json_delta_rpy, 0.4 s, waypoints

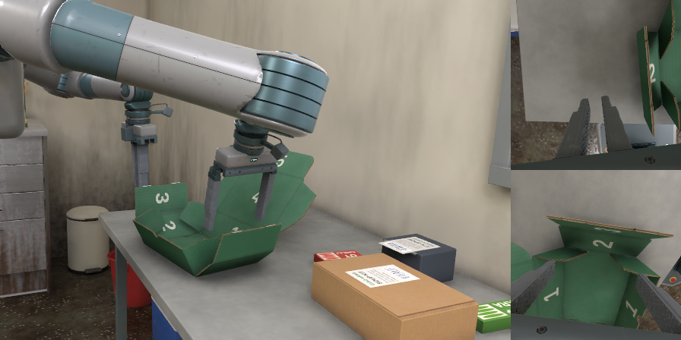R 529 -173 122, 0 25 -97, -100 -6 -2, 124. L 474 237 124, 5 0 -100, 6 -100 0, 19. Base. Camera -39 -1078 434, 55 81 -19, 83 -56 4

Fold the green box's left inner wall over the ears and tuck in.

{"right": {"position": {"x": 1.5, "y": 0.3, "z": -23.3}, "rotation": {"roll": -0.3, "pitch": -0.6, "yaw": 0.0}, "grip": 0.94}, "left": {"position": {"x": 1.2, "y": -21.1, "z": -39.6}, "rotation": {"roll": 0.1, "pitch": -3.2, "yaw": 0.1}}, "base": {"forward": 0.1, "left": 0.0, "turn_left": 0.0}}
